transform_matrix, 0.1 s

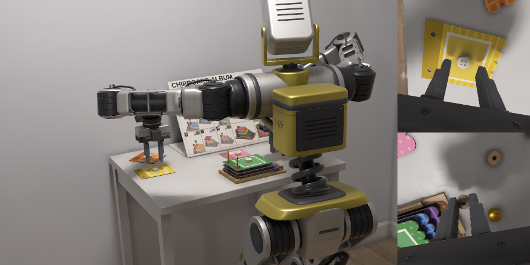R 354 -105 48, 0 1 -100, 1 -100 -1, 16. L 449 314 46, 0 0 -100, 10 -100 0, 36. Base. Camera -1269 672 653, 92 -28 -29, -31 -95 -5
right matrix: 1.000 0.015 -0.001 0.354 0.015 -1.000 0.005 -0.105 -0.001 -0.005 -1.000 0.048; gripper: 0.016
left matrix: 0.995 0.099 0.003 0.449 0.099 -0.995 0.002 0.314 0.004 -0.002 -1.000 0.046; gripper: 0.036
base: 0.000 0.000 0.000

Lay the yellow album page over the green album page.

right matrix: 0.999 0.042 -0.003 0.346 0.042 -0.999 0.001 -0.067 -0.003 -0.001 -1.000 0.082; gripper: 0.009
left matrix: 0.995 0.098 0.004 0.449 0.098 -0.995 0.002 0.314 0.004 -0.002 -1.000 0.046
